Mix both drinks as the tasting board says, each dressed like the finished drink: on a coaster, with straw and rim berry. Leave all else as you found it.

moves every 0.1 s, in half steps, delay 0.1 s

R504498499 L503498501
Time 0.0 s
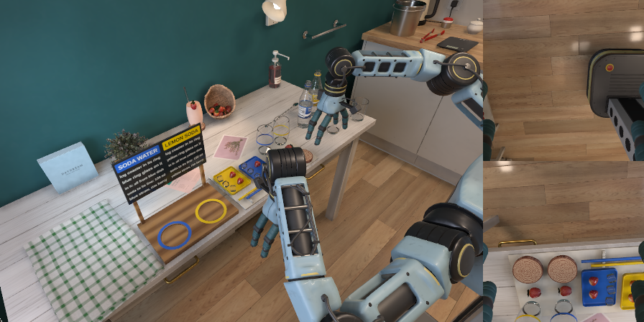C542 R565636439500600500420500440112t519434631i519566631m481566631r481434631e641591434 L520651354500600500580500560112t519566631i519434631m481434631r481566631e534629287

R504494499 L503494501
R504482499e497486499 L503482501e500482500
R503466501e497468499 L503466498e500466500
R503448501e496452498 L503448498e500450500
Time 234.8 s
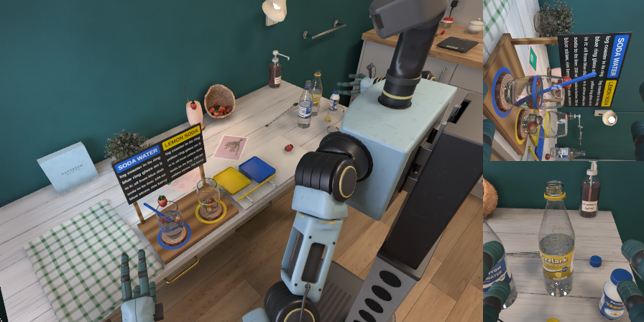C542 R614657558430528566569500573086t518448632i519551632m481552632r481448632e655661445 L434665338472507596503400508112t519566631i519434631m481434631r481566631e520653309

R422588548489492488500t500500499i500501499m500501499r500500499e467502559
R431574534493496490500t500503500i500495500m500495500r500505500
R447550529t500498500i500504499m500503499r500497499
R469526519
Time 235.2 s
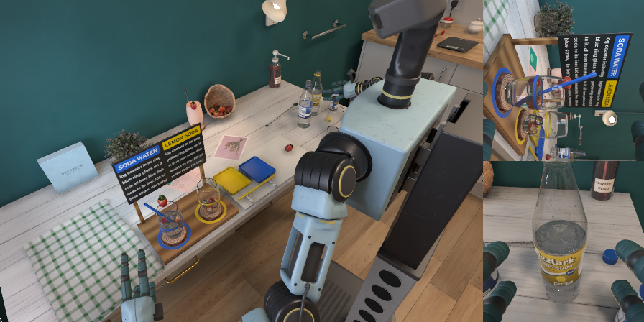C542 R602670567430537561566500576080t518451631i519547632m481548632r481452632e651661458 L433666338472507596503400508112t519566631i519434631m481434631r481566631e520653309

R487510509
hold
hold
hold
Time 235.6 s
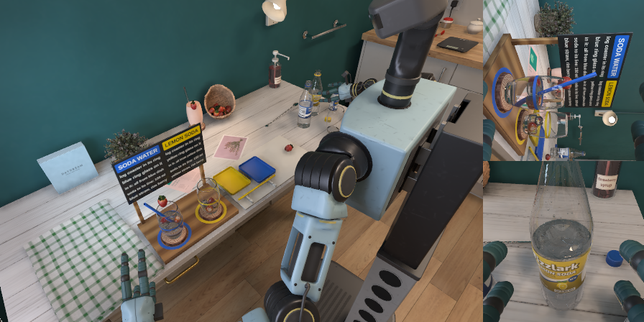C542 R599673569430538561566500575086t518449631i519551631m481551631r481449631e649661460 L433666338472507596503400508112t519566631i519434631m481434631r481566631e520653309

hold
hold
R501498497
hold
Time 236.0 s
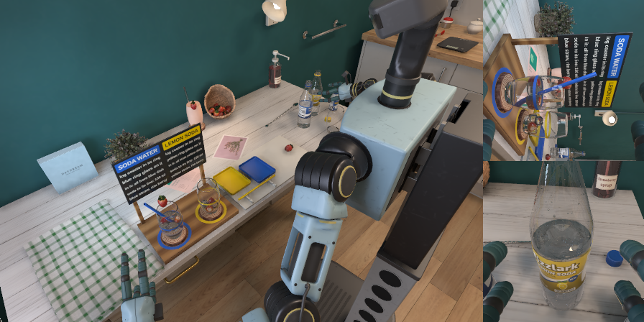C542 R599673569430538561566500575086t518449631i519551631m481551631r481449631e649661460 L433666338472507596503400508112t519566631i519434631m481434631r481566631e520653309

hold
hold
R488506511
R474514522
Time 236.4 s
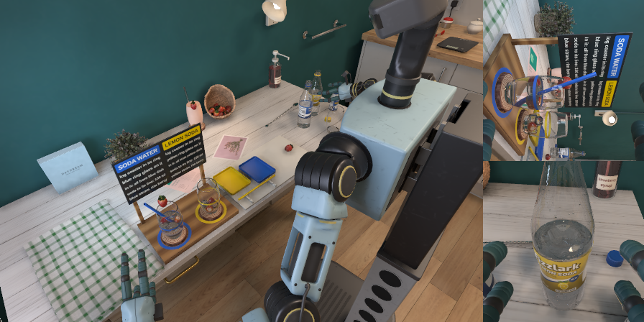C542 R599673569430538561566500575086t518449631i519551631m481551631r481449631e649661460 L433666338472507596503400508112t519566631i519434631m481434631r481566631e520653309

R461520531
R457522536
R458522534
R462520533
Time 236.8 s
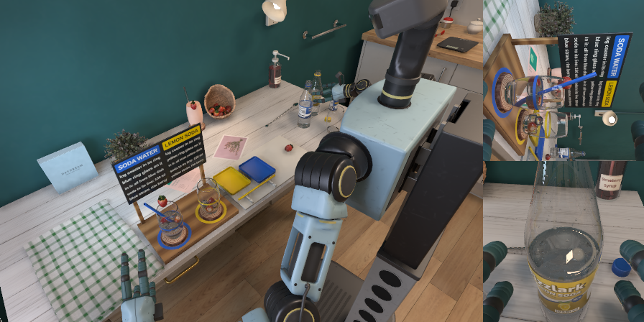C542 R592676574430538561566500576086t518449631i519551631m481551631r481449631e645660465 L433666338472507596503400508112t519566631i519434631m481434631r481566631e520653309

R467518527
R472514524
R484508516
hold
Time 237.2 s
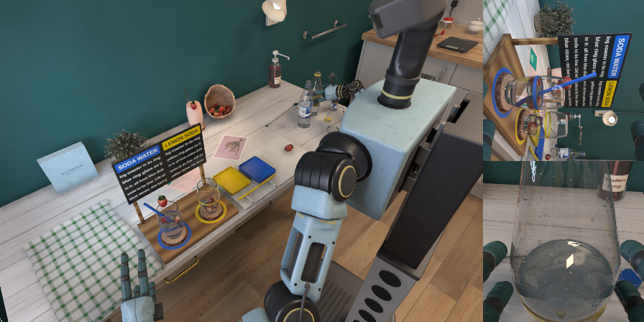C542 R586679579430538561566500575086t518449631i519551631m481551631r481449631e640660470 L433666338472507596503400508112t519566631i519434631m481434631r481566631e520653309

hold
Rt500505500i500494500m500494500r500506500
Rt500511500i500488500m500488500r500512500
Rt500511500i500488500m500488500r500512500
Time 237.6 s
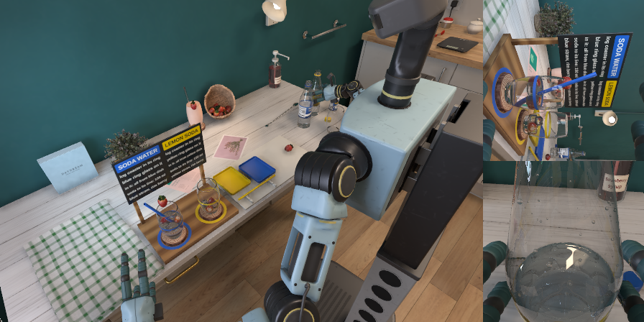C542 R586679580430538561566500575081t518452631i519549631m481549631r481451631e639659471 L433666338472507596503400508112t519566631i519434631m481434631r481566631e520653309

Rt500511500i500488500m500488500r500512500
Rt500511500i500488500m500488500r500512500
Rt500512500i500488500m500488500r500512500
Rt500500499i500499500m500498500r500501500
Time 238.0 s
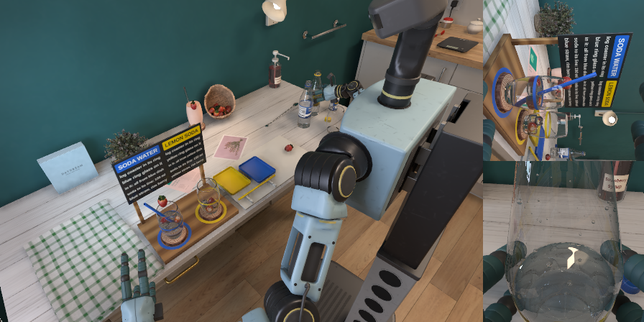C542 R586679580430538561566500575052t518466632i519534631m481536631r481465631e639659471 L433666338472507596503400508112t519566631i519434631m481434631r481566631e520653309

Rt500502499i500493499m500491499r500508499
Rt500508498i500485497m500482496r500518496
Rt500513497i500478494m500476494r500524494
Ri500481495
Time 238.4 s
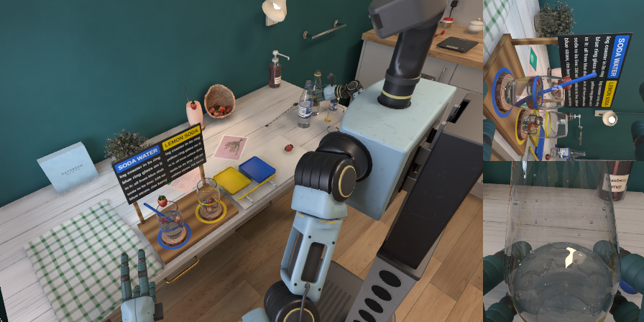C542 R586679580430538561566500575044t518469631i519530631m481533631r481466631e639659471 L433666338472507596503400508112t519566631i519434631m481434631r481566631e520653309

Ri500483496
hold
Ri500485497
hold
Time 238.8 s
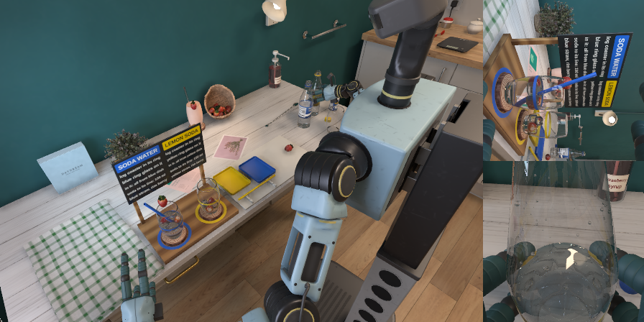C542 R586679580430538561566500575040t518471630i519527630m481531631r481468631e639659471 L433666338472507596503400508112t519566631i519434631m481434631r481566631e520653309

hold
R502472496e499500498
R502442492500498500500
R503410479495492496500
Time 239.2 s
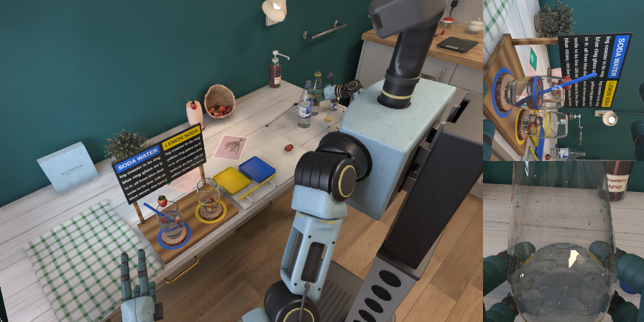C542 R585678579430538561566500575040t518471630i519527630m481531631r481468631e639659471 L433666338472507596503400508112t519566631i519434631m481434631r481566631e520653309

R503392462487482492500
R503380440480472485500
R500372422473462482500e552444542
R501370412471458479500
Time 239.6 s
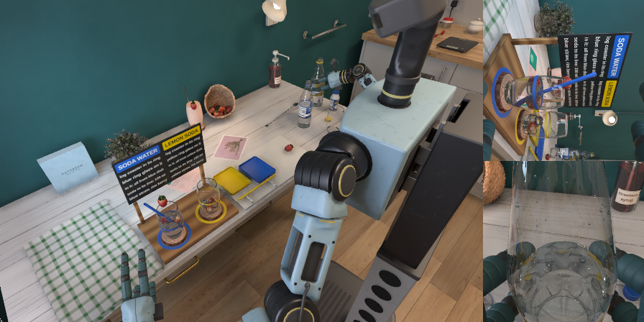C542 R586660572427546550557503582040t518471630i519527630m481531631r481468631e646655473 L434665338472507596503400508112t519566631i519434631m481434631r481566631e520653309

R499372409471456479500
R493382408470456477500
R482398406470456477500
R467422402469456480500
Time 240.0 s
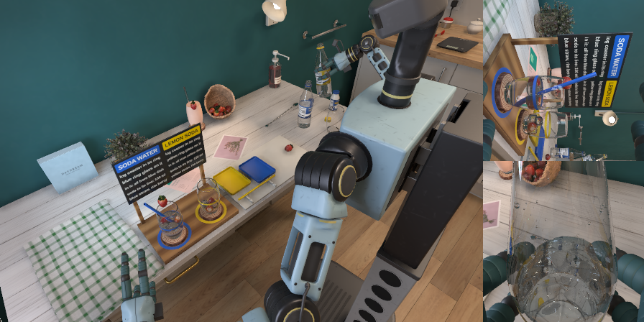C542 R584640557425562522536512592039t518471630i519527630m481531631r481468631e653643482 L433665338472507596503400508112t519566631i519434631m481434631r481566631e520653309

R450446398470458484500
R430480393473462489500e480476528
R410510389477466494500
R397538391479470497500
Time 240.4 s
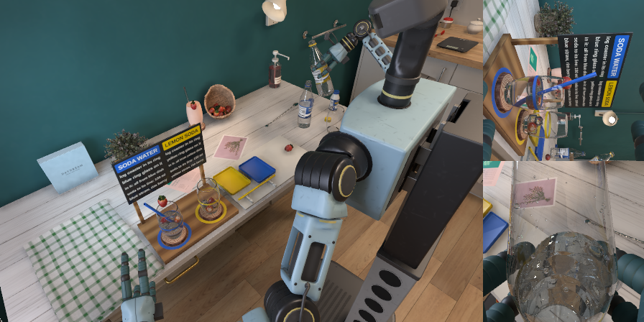C542 R573633536430571491514526596039t518471630i519527630m481531631r481468631e652634490 L433665338472507596503400508112t519566631i519434631m481434631r481566631e520653309

R392556397481472501500
R393564399482476502500
R397566394484478501500e448544494
R403560385484480501500
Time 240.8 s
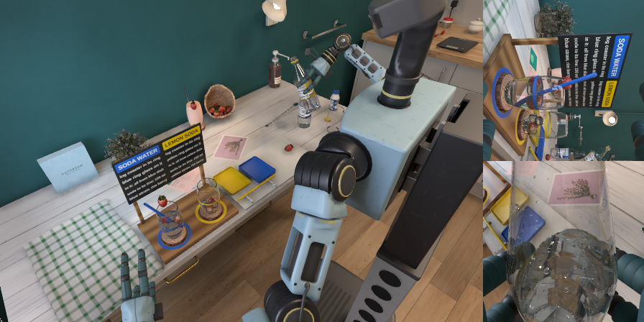C542 R556643521432569475501535594039t518471630i519527630m481531631r481468631e647638490 L433666338472507596503400508112t519566631i519434631m481434631r481566631e520653309

R407552377484480501500
R416546369487482502500
R423538361488484503500
R433530355489486505500e463544470
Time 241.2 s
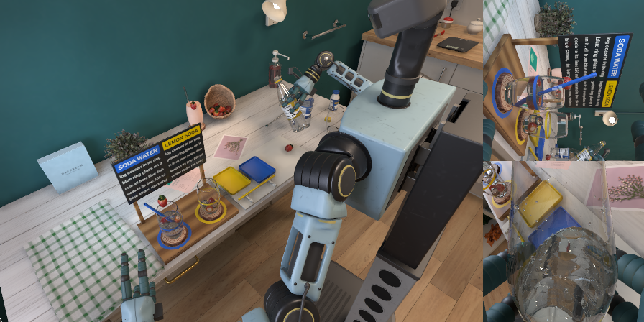C542 R540652500436567462491542590039t518471630i519527630m481531631r481468631e639645488 L433666338472507596503400508112t519566631i519434631m481434631r481566631e521653309

R441522349489488505500e463546467
R446516346489488505500e462544465
R449514343489490505500e462540465
R452512344489490502500e456538464
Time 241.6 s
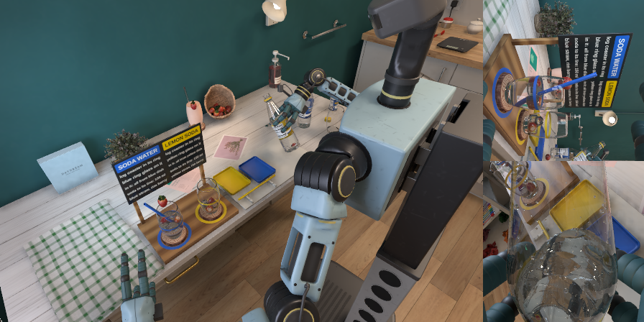C542 R529657474437563454484547587039t518472630i519527630m481531631r481468631e633653483 L433666337472507596503400508112t519566631i519434631m481434631r481566631e521653309

R454512343489490502500e451538460
R454510343491490504500e445536455
R454512343491490504500e442536450
R454510343491490504500e439534445
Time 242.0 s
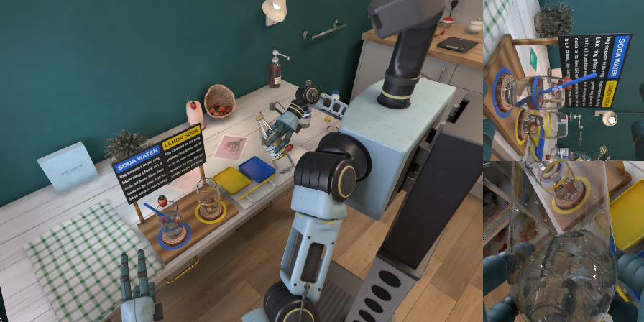C542 R520659447439559448478551583039t518472630i519527630m481531631r481468631e625659476 L433666337472507596503400508112t519566631i519434631m481434631r481566631e521653309

R454512343491490504500e435530440
R454512343491488504500e432526435
R454512343491488504500e433522430
R454512343489490502500
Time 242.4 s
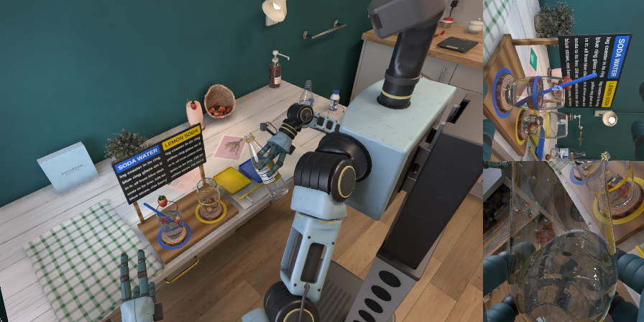C542 R512662420441555441472555579039t518472630i519527630m481531631r481468631e614664466 L433666337472507596503400508112t519566631i519434631m481434631r481566631e521653309

R453510346489490502500
R452514358486490497500
R452520383482492491500e437498432
R454528429473494477500e446494445
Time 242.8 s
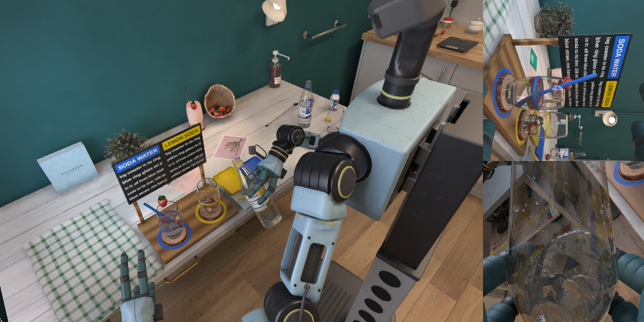C542 R503665395445551434468560573039t518472630i519527630m481531631r481468631e602666454 L433666337472507596503400508112t519566631i519434631m481434631r481566631e521653309

R460532476468498466500
R463528510465500459500
R470522523464500457500e455480501
R474512522464500457500e454476514
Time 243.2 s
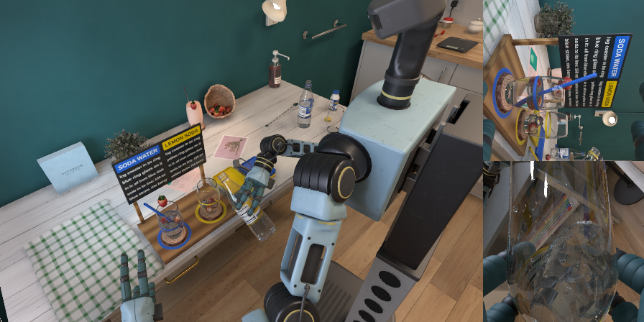C542 R495671390457547423483580558039t518472630i519527630m481531631r481468631e592664447 L433666337472507596503400508112t519566631i519434631m481434631r481566631e521653309

R481504518467500459500e459476514
R486496515474502465500e465478516
R492494510480500475500e474480518
R497494507487500485500e484486516
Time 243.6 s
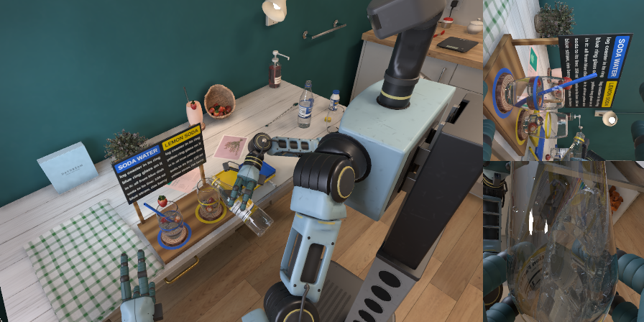C542 R492671392466541416500590544039t518472630i519527630m481531631r481468631e587661449 L433666337472507596503400508112t519566631i519434631m481434631r481566631e521653309

hold
hold
Rt500514497i500479494m500474493r500526493
hold
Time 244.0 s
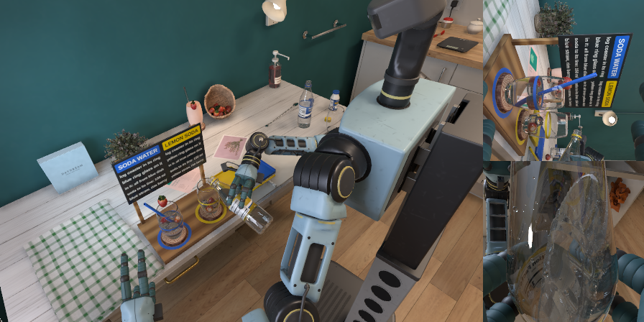C542 R492671393468539414504591540039t518472630i519527630m481531631r481468631e585660451 L433666337472507596503400508112t519566631i519434631m481434631r481566631e521653309

hold
hold
hold
hold
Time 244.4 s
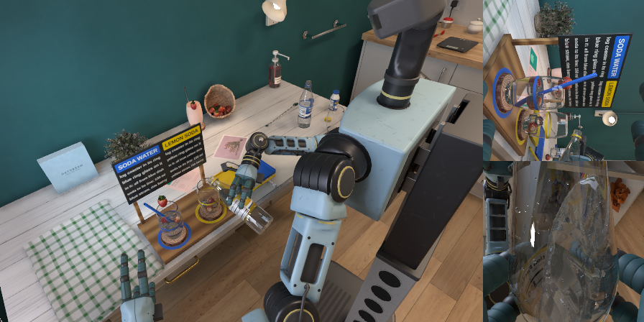C542 R492671393468539414504591541037t518473630i519527630m481531631r481469631e585660452 L433666337472507596503400508112t519566631i519434631m481434631r481566631e521653309

hold
hold
hold
hold
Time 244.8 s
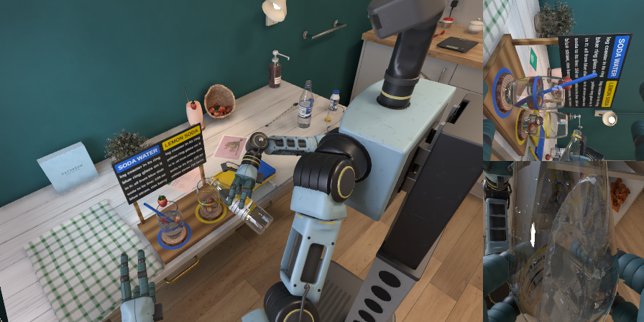C542 R492671393468539414504591541037t518473630i519527630m481531631r481469631e585660451 L433666337472507596503400508112t519566631i519434631m481434631r481566631e521653309

hold
R503496498499496496500
R504494495497490492500
R504490495495490489500
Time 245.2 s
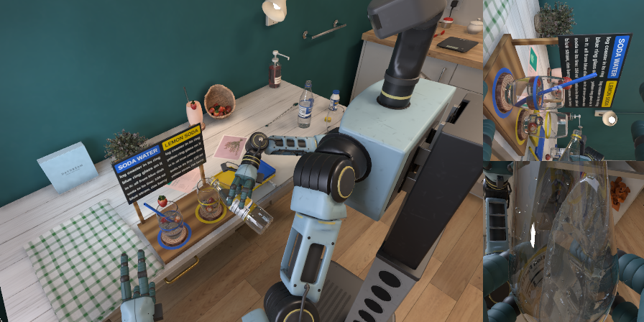C542 R492671393470540413504591540037t518473630i519527630m481531631r481469631e583659451 L433666337472507596503400508112t519566631i519434631m481434631r481566631e521653309

R503488498492494488500
R504484499491498487500
R504484499490500485500
R504482499488500486500
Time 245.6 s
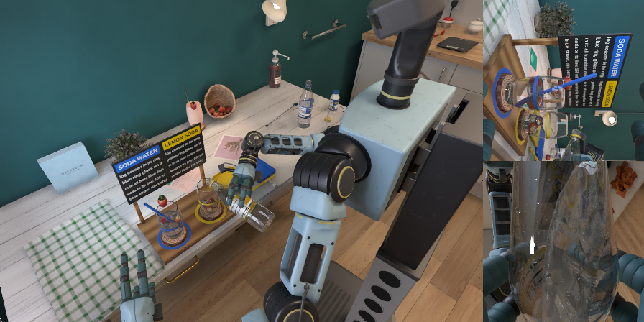C542 R492669392475538411509593537037t518473630i519527630m481531631r481469631e582658451 L433666337472507596503400508112t519566631i519434631m481434631r481566631e521653309

R503484501489500488500
R503488501
R503492501497500495500
R503494501
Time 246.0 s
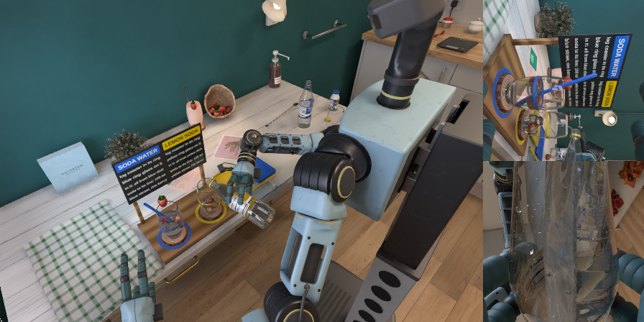C542 R492667392478534409515594532037t518473630i519527630m481531631r481469631e580657451 L433666337472507596503400508112t519566631i519434631m481434631r481566631e521653309

hold
hold
R503496501499500498500
hold
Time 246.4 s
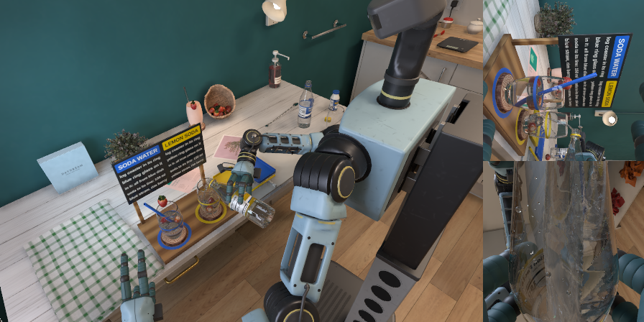C542 R492667392478534409516594531037t518473630i519527630m481531631r481469631e580657451 L433666337472507596503400508112t519566631i519434631m481434631r481566631e521653309

R503494501
hold
R504494499499500498500
hold
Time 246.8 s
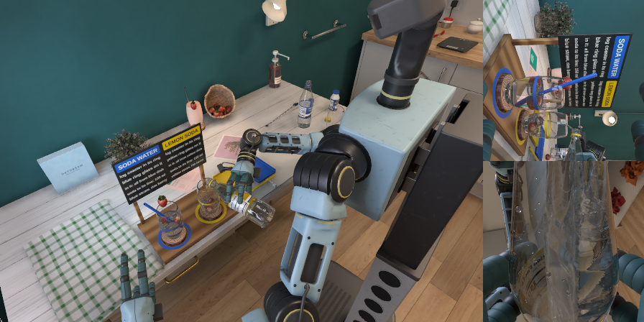C542 R492666392478534409516594531037t518473630i519527630m481531631r481469631e580657451 L433666337472507596503400508112t519566631i519434631m481434631r481566631e521653309

hold
hold
R503496501499500498500
hold
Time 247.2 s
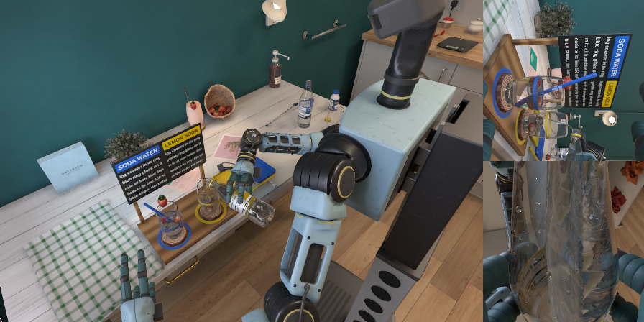C542 R492666392478534408517594530037t518473630i519527630m481531631r481469631e580657451 L433666337472507596503400508112t519566631i519434631m481434631r481566631e521653309

hold
R503496501499500498500
hold
hold
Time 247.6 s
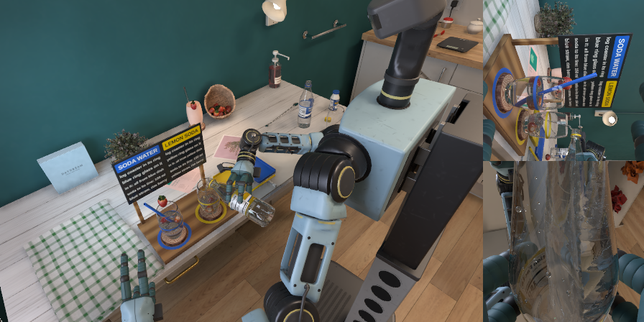C542 R492666392479533408518594530037t518473630i519527630m481531631r481469631e580657451 L433666337472507596503400508112t519566631i519434631m481434631r481566631e521653309

R503496501499500498500
hold
R503494501
hold
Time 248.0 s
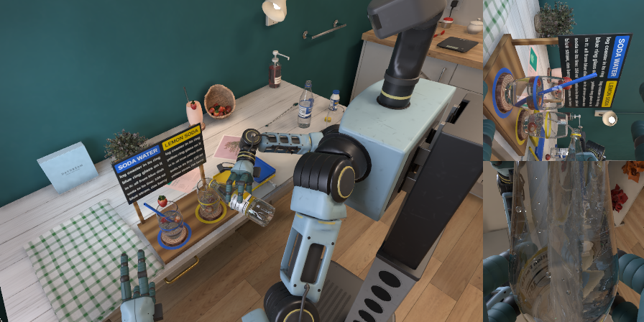C542 R492666392479533408518594529037t518473630i519527630m481531631r481469631e580656451 L433666337472507596503400508112t519566631i519434631m481434631r481566631e521653309

hold
hold
hold
hold
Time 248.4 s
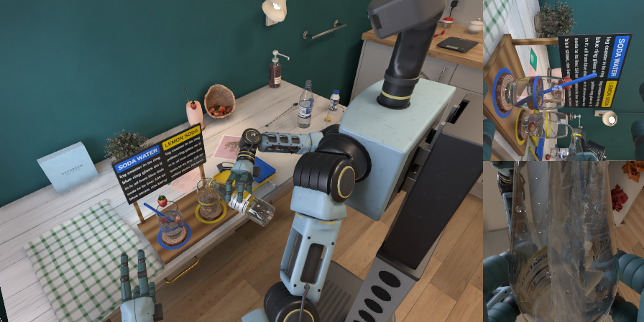C542 R492665392479533408518594529037t518473630i519527630m481531631r481469631e580656451 L433666337472507596503400508112t519566631i519434631m481434631r481566631e521653309

hold
hold
hold
hold
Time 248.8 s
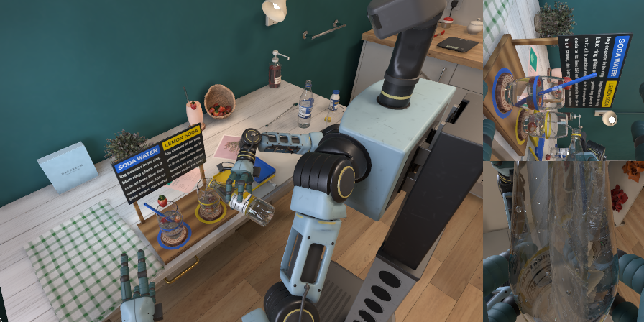C542 R492665392479533408518594529037t518473630i519527630m481531631r481469631e580656451 L433666337472507596503400508112t519566631i519434631m481434631r481566631e521653309

hold
hold
hold
hold
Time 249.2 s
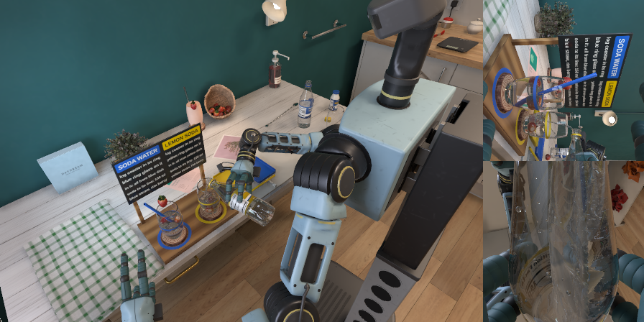C542 R492665392479533408518594529037t518473630i519527630m481531631r481469631e580656451 L433666337472507596503400508112t519566631i519434631m481434631r481566631e521653309

hold
R503496501499500498500
hold
hold
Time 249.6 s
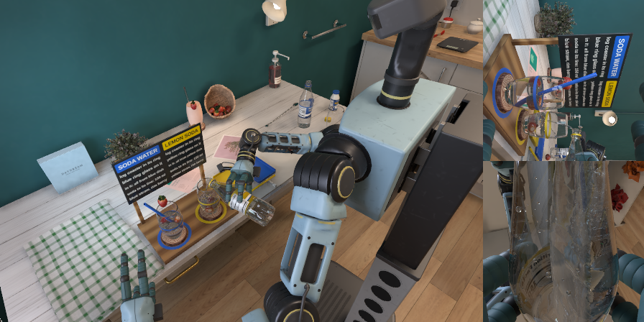C542 R492665392479533408519594529037t518473630i519527630m481531631r481469631e580656451 L433666337472507596503400508112t519566631i519434631m481434631r481566631e521653309

hold
hold
hold
hold
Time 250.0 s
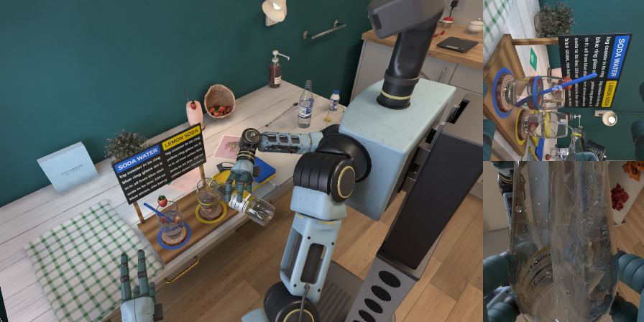C542 R492665392479533408519594529037t518473630i519527630m481531631r481469631e579656451 L433666337472507596503400508112t519566631i519434631m481434631r481566631e521653309

hold
hold
hold
hold
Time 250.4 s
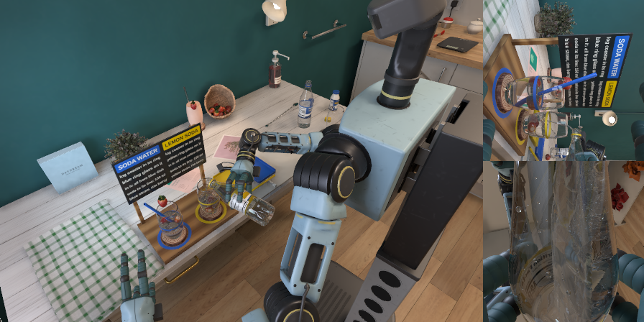C542 R492665392479533408519594529037t518473630i519527630m481531631r481469631e579656451 L433666337472507596503400508112t519566631i519434631m481434631r481566631e521653309

hold
hold
hold
hold
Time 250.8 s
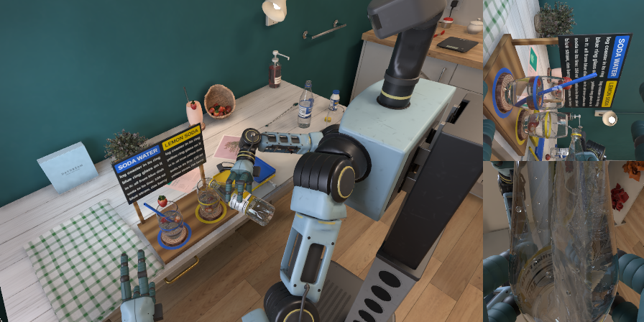C542 R492665392479533408519594529037t518473630i519527630m481531631r481469631e579656451 L433666337472507596503400508112t519566631i519434631m481434631r481566631e521653309

hold
hold
hold
hold
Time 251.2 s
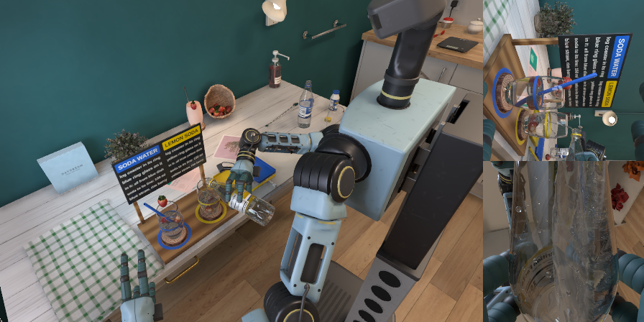C542 R492665392479533408519594529037t518473630i519527630m481531631r481469631e579656451 L433666337472507596503400508112t519566631i519434631m481434631r481566631e521653309

hold
hold
hold
hold
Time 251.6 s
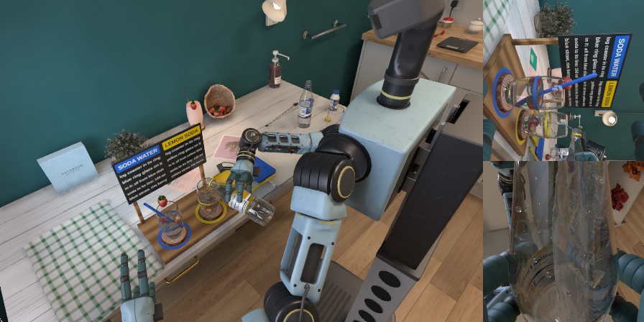C542 R492665392479533408519594529037t518473630i519527630m481531631r481469631e579656451 L433666337472507596503400508112t519566631i519434631m481434631r481566631e521653309

hold
hold
hold
hold
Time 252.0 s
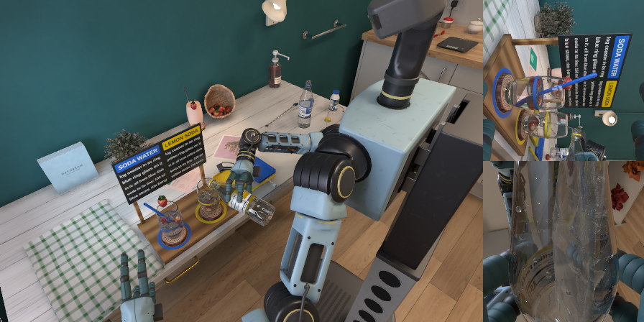C542 R492665392479533408519594529037t518473630i519527630m481531631r481469631e579656451 L433666337472507596503400508112t519566631i519434631m481434631r481566631e521653309

hold
hold
hold
hold
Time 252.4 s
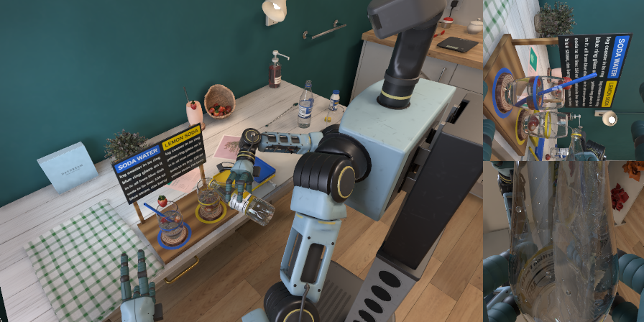C542 R492665392479533408519594529037t518473630i519527630m481531631r481469631e579656451 L433666337472507596503400508112t519566631i519434631m481434631r481566631e521653309

hold
hold
hold
hold
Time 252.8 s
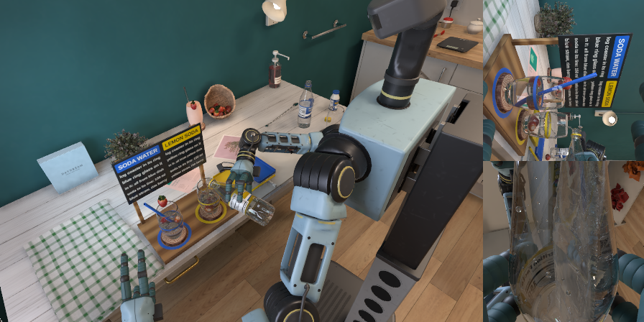C542 R492665392479533408519594529037t518473630i519527630m481531631r481469631e579656451 L433666337472507596503400508112t519566631i519434631m481434631r481566631e521653309

hold
hold
hold
hold
